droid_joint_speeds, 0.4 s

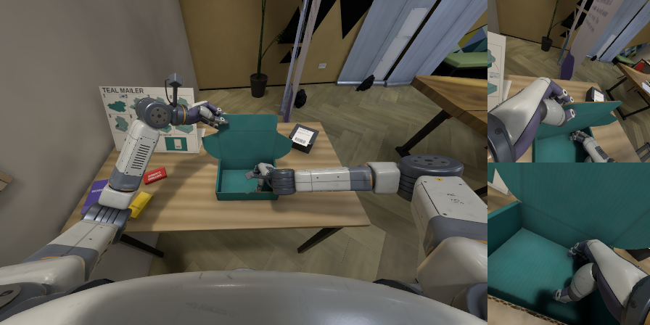R joints 67 38 -104 113 17 -60 106, 495 -56 798, 4 26 -96, 100 -1 4, 80, tips 18 -2 124, 21 93 126, 4 94 124, -11 94 121, -28 96 106. L joints 36 26 -21 107 59 -68 63, 585 65 1048, -4 -86 -50, -99 -3 12, 0, tips 16 -39 124, 22 -51 125, 4 -52 125, -13 -52 122, -28 -51 109. Torso joints 696. Base. Head 0 52. Camera 121 1 1401, 62 0 -79, 0 -100 0

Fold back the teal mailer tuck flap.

[0.00, 0.00, 0.00, 0.00, 0.00, 0.00, 0.00, 0.18, 0.000, 0.000, 0.000, 0.000, 0.000, 0.000, 0.000, 0.000, 0.000, 0.000, 0.000, 0.000, 0.000, 0.000, 0.000, -0.15, 0.02, 0.03, 0.13, -0.09, 0.25, -0.19, 1.00, 0.000, 0.000, 0.000, 0.000, 0.000, 0.000, 0.000, 0.000, 0.000, 0.000, 0.000, 0.000, 0.002, -0.002, -0.001, 0.000, 0.000, 0.000, 0.000, 0.00, 0.00]
